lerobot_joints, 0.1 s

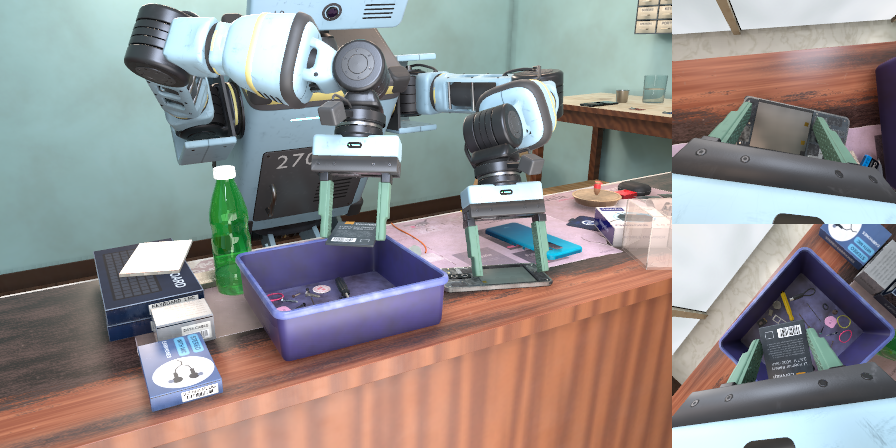R joints 153 20 -117 80 -85 80 91, 659 -175 120, 31 -24 -92, -59 -81 1, 61. L joints 128 22 -95 82 -106 66 44, 679 69 26, 43 -15 -89, -34 -94 -1, 87. Torso joints 263. Camera 1304 -478 366, -87 38 -31, 41 91 -4
{"right_j1.pos": 152.9, "right_j2.pos": 20.4, "right_j3.pos": -117.1, "right_j4.pos": 79.6, "right_j5.pos": -85.1, "right_j6.pos": 79.8, "right_j7.pos": 90.7, "right_grip.pos": 56, "left_j1.pos": 128.3, "left_j2.pos": 22.1, "left_j3.pos": -95.2, "left_j4.pos": 81.9, "left_j5.pos": -106.2, "left_j6.pos": 66.0, "left_j7.pos": 44.5, "left_grip.pos": 79, "t1.pos": 263.2}

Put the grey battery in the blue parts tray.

{"right_j1.pos": 153.1, "right_j2.pos": 20.7, "right_j3.pos": -118.3, "right_j4.pos": 80.6, "right_j5.pos": -86.7, "right_j6.pos": 80.5, "right_j7.pos": 97.3, "right_grip.pos": 51, "left_j1.pos": 128.2, "left_j2.pos": 21.8, "left_j3.pos": -95.2, "left_j4.pos": 81.7, "left_j5.pos": -106.3, "left_j6.pos": 65.9, "left_j7.pos": 44.6, "left_grip.pos": 78, "t1.pos": 263.3}
